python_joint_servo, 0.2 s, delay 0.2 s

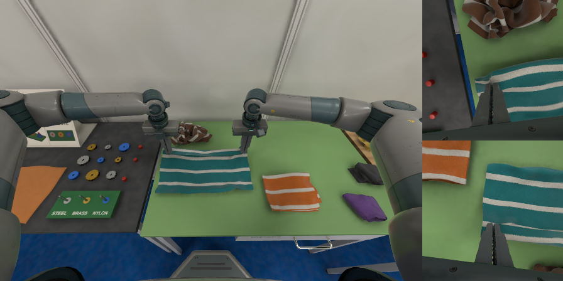R joints 80 35 -91 105 -100 86 70, 581 -149 903, 0 0 -100, -2 100 0, 3. L joints 87 40 -101 107 83 -79 69, 578 195 903, 1 1 -100, 1 -100 -1, 3. Torso joints 743. Base. Head 0 48. Camera 135 0 1467, 67 0 -75, 0 -100 0
right.servo_j([1.402, 0.602, -1.592, 1.836, -1.743, 1.494, 1.227])
right.gripper.move(0.003)
left.servo_j([1.515, 0.691, -1.754, 1.870, 1.450, -1.377, 1.203])
left.gripper.move(0.003)
torso.move(0.743)
base.move(0.000, 0.000, 0.000)
head.move(0.001, 0.838)

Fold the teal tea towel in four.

right.servo_j([1.428, 0.563, -1.574, 1.704, -1.709, 1.506, 1.130])
right.gripper.move(0.006)
left.servo_j([1.540, 0.650, -1.741, 1.740, 1.500, -1.390, 1.107])
left.gripper.move(0.006)
